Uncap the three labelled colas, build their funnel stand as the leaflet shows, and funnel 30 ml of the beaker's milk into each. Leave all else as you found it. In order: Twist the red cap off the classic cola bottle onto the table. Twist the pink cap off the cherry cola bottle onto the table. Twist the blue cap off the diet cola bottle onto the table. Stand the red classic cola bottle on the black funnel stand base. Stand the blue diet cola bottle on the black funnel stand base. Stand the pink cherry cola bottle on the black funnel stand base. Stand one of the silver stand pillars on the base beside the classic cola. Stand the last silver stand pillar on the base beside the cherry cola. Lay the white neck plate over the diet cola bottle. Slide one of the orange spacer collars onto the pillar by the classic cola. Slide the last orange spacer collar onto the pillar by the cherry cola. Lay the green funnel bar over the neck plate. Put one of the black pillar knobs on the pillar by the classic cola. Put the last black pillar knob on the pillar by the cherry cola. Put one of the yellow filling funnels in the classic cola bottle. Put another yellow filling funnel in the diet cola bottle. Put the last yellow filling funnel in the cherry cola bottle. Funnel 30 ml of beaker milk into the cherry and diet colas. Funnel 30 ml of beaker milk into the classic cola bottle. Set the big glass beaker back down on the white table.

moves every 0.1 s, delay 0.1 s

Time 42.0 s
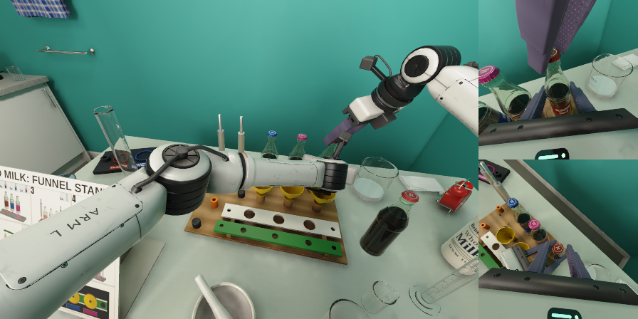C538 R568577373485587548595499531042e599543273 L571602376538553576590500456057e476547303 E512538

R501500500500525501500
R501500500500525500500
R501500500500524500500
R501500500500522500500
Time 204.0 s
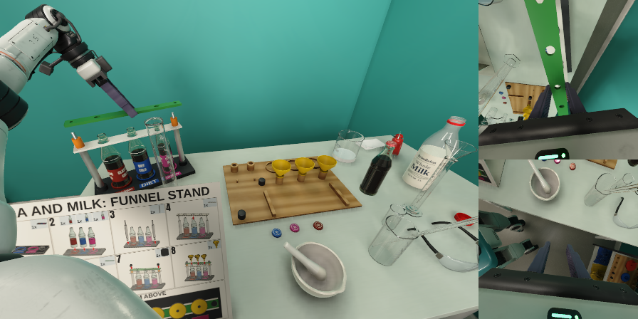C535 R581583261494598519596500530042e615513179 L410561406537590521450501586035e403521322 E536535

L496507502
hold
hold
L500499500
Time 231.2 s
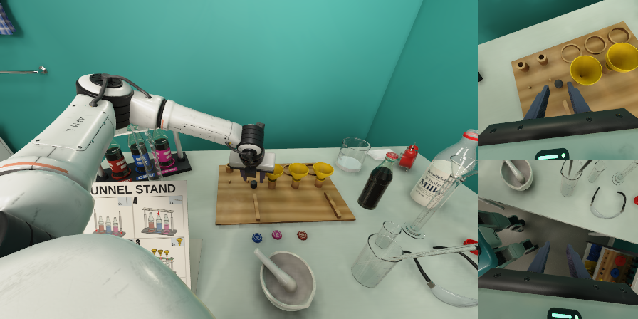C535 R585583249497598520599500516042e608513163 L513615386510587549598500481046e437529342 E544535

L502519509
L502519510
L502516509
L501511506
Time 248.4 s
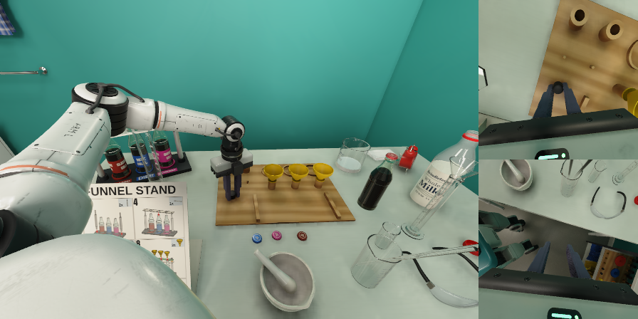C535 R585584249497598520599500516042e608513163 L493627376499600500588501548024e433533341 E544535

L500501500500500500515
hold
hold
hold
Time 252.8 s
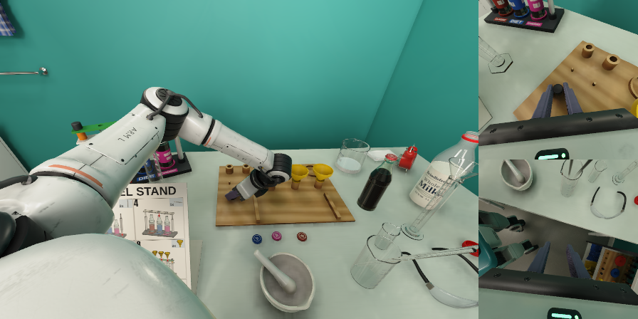C535 R585584249497598520599500516042e608514163 L492626378452577542565500576025e461535343 E544535

hold
hold
hold
L500496500
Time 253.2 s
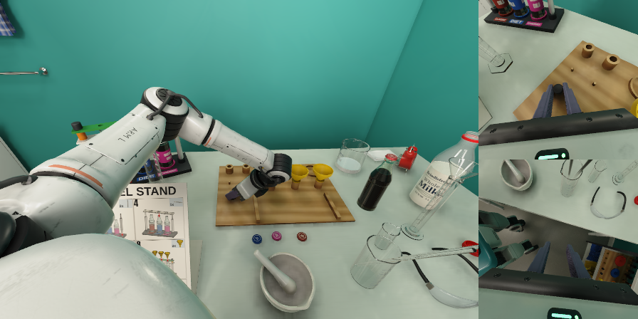C535 R585584249497598520599500516042e608514163 L492626378452577542565500576024e461535343 E544535

L500490500
L498482502
L495476506
L487469515500499500500
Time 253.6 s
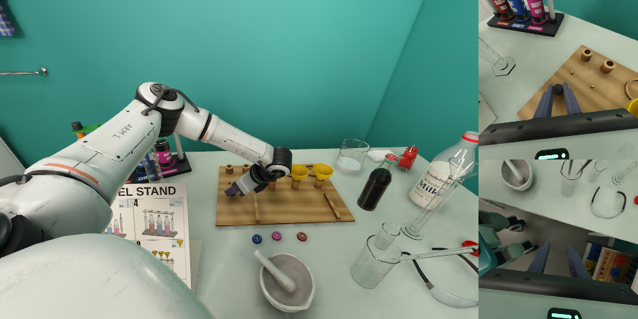C535 R585584249497598520599500516042e608514163 L491619379452577542566500575024e457532343 E544535

L478464524
L474461529500498501500
L472460530500497501500
L472460529500497500500
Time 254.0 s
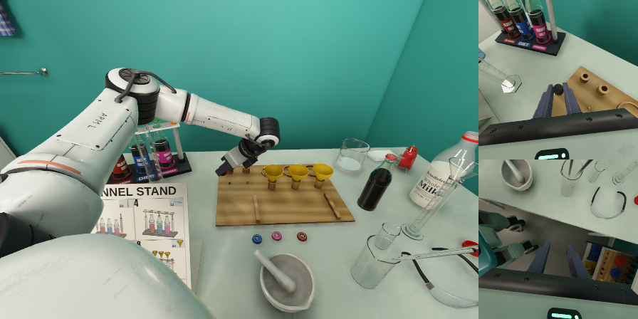C535 R585584249497598520599500516042e608514163 L480602391450577540563500577024e446525343 E544535

L472460529500497500500
L471460529501496501500
L471460529501496501500
L471461529501496501500
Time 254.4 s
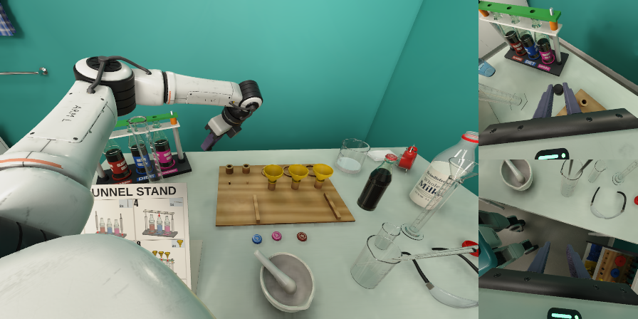C535 R585584249497598520599500516042e608514163 L468584404448577537559500581024e439521341 E544535

L468462528500495501500
L467464528500496500500
L466467529501496500500e501490497
L463470530501497501500
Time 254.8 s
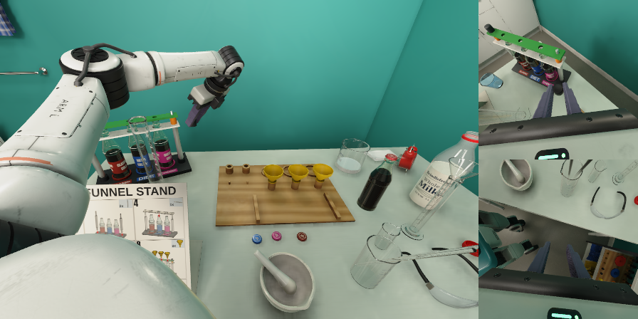C535 R585584249497598520599500516042e608514163 L453568417446577533553501585024e438517340 E544535

L462474531501498501500
L463482530
L466491526
L478498517501500501500
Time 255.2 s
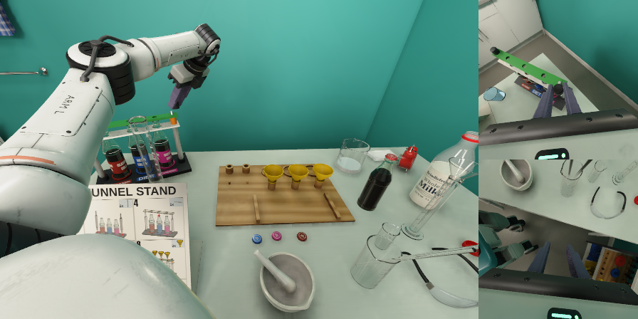C535 R585584249497598520599500516042e608514163 L437560430445577532551501586024e443517340 E544535

L490502509
L498502504
hold
hold
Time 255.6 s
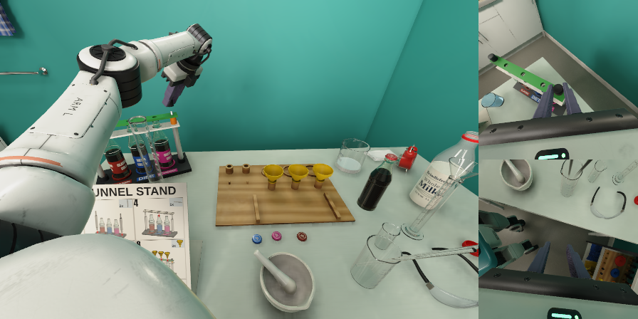C535 R585584249497598520599500516042e608514163 L434560432445577532551500586024e444517341 E544535

hold
L500500500
hold
hold
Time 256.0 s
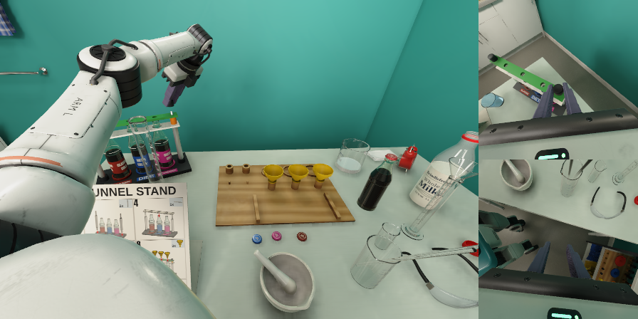C535 R585584249497598520599500516042e608514163 L434560432445577533551500586024e444517341 E544535

L500503500
L500507500
L500510499
L500511499
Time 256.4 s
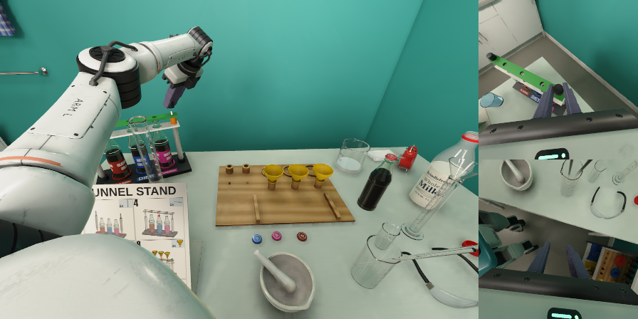C535 R585584249497598520599500516042e608514163 L434563432445577533551500586024e443518341 E544535

L500510500
L500508500
L500506500
L500504500
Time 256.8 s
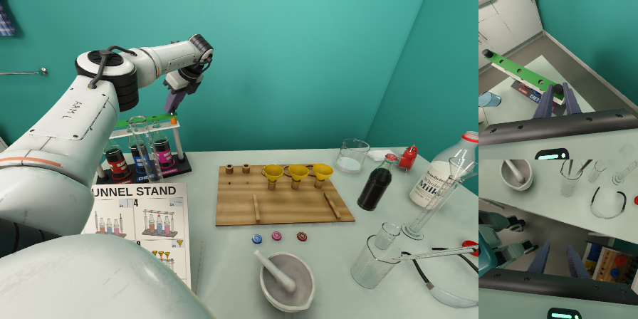C535 R585584249497598520599500516042e608514163 L434567432445577533551500586024e442520341 E544535

L500502500
hold
hold
L500503500
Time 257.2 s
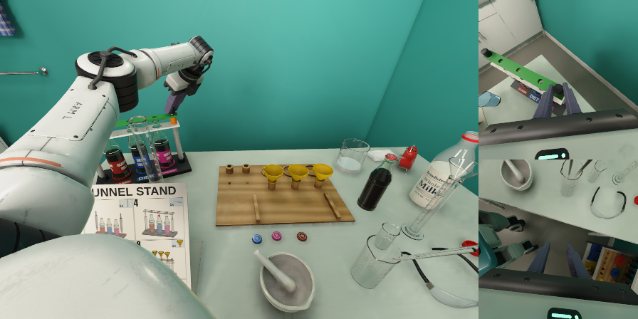C535 R585584249497598520599500516042e608514163 L434567432445577533551500586024e442520341 E544535

L500506500
L499508500
L498510500
L497515501
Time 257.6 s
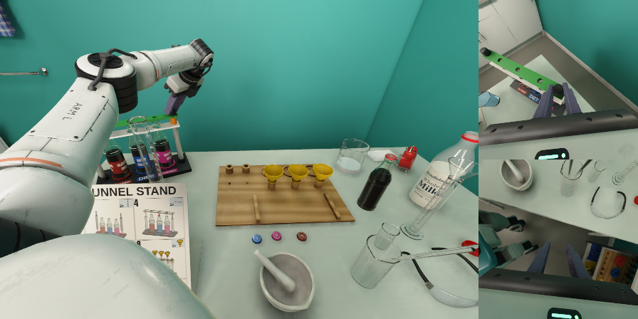C535 R585584249497598520599500516042e608514164 L434568432444576534551500586024e441521342 E544535

L497519502
L496523502
L495527503
L494530503
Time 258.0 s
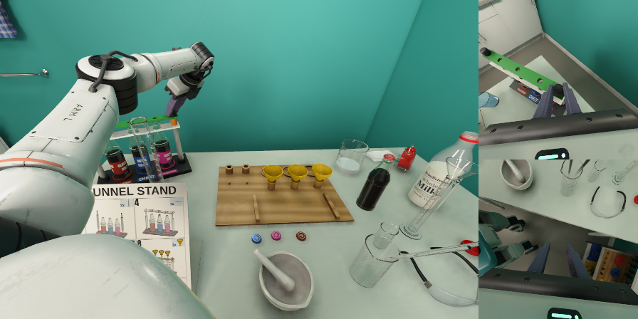C535 R585585249496598521599500516042e607514165 L434569433443575535551499586024e441522343 E544535

L494532503
hold
hold
L495527503
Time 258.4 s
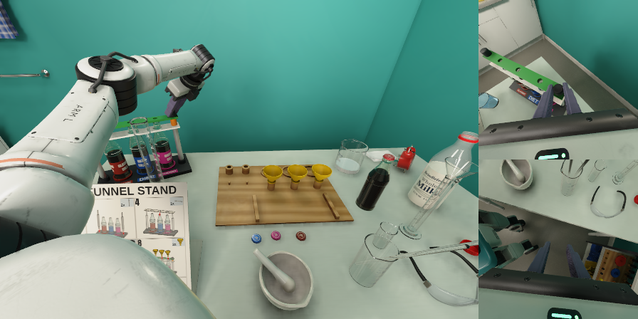C535 R584585249496598521599500516042e607514165 L434569434443574536551498586024e440522343 E544535

L497521503
L498514502
L499507501
L499503501
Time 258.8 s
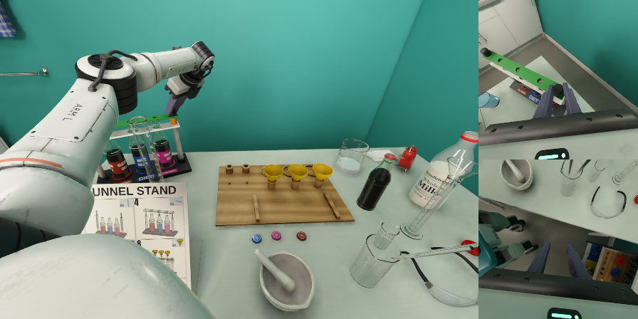C535 R585584249497598520599500516042e608514163 L434568432443575534551500586024e441521342 E544535

L500501500498500498515
L501500499
hold
hold
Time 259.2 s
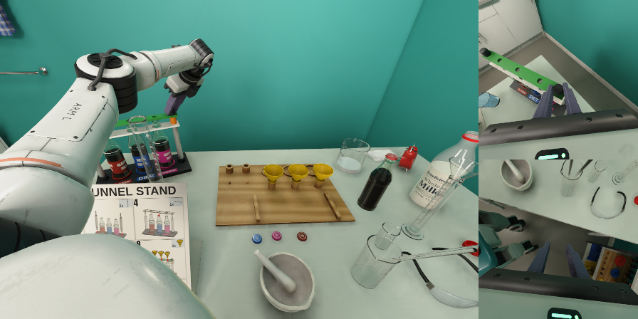C535 R585584249497598520599500516042e608514163 L434568432444576533551500586040e441520341 E544535

hold
hold
hold
hold
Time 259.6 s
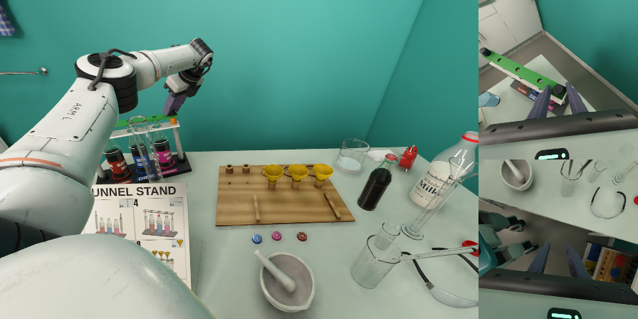C535 R585584249497598520599500516042e608514163 L434568432445577533551500586039e441520341 E544535

hold
L503497498
L506493497
L510486494
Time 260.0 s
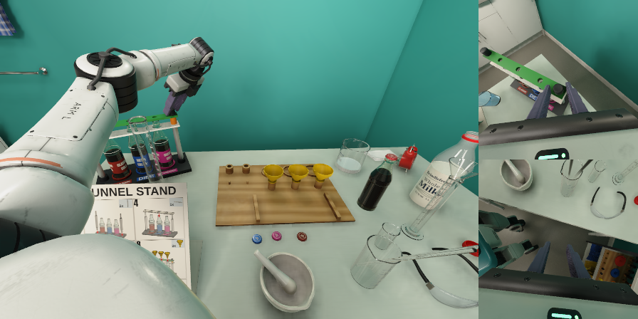C535 R585584249497598520599500516042e608514163 L435567431445577533551500586039e441520341 E544535

L514482491500500500539
L518484489499501498500
L522493487498502496500
L531508482495503492500
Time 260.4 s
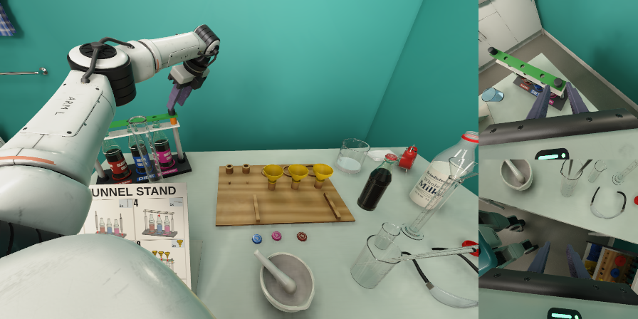C535 R585584249497598520599500516042e608514163 L443561426448579533553500585063e441516340 E544535

L541522477492504488500
L547527476492503488500
L549527476493502489500
L552526478493502490500
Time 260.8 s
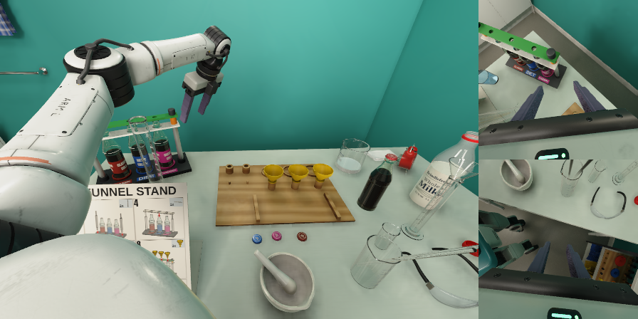C535 R585584249497598520599500516042e608514163 L463571416463589525557500582078e441518341 E544535

L552524479494501492500
L551523480496500493500
L551522480496499494500
L551521481497499496500
